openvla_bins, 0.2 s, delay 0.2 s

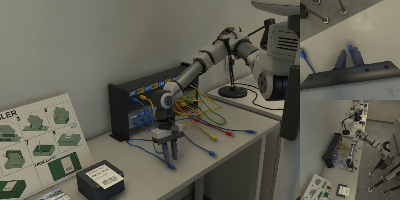R 78 215 1195, 14 97 21, -85 23 -47, 24. Camera 1457, -3 -93 -38

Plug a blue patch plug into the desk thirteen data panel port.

128 135 131 128 128 128 56
